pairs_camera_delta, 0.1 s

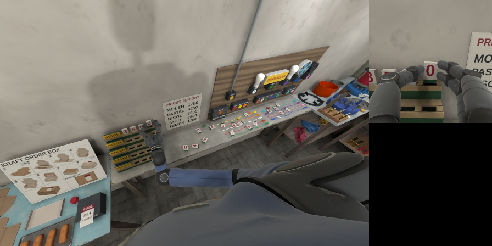R -237 8 830, -37 -74 56, 93 -25 28, 28, tips 0 -25 175, 15 25 178, -15 25 177. Base. Head -21 49. Camera 885, 0 -66 -75

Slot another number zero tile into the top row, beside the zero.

position x=+0 y=+0 z=+1 rotation rx=+0.0 ry=+0.1 rz=-0.1 grip=-15 thumb thumb_x=+0 thumb_y=+12 thumb_z=-4 index index_x=+0 index_y=-10 index_z=-3 middle middle_x=+0 middle_y=-9 middle_z=-2 | base forward=+0 left=+0 turn_left=+0.0
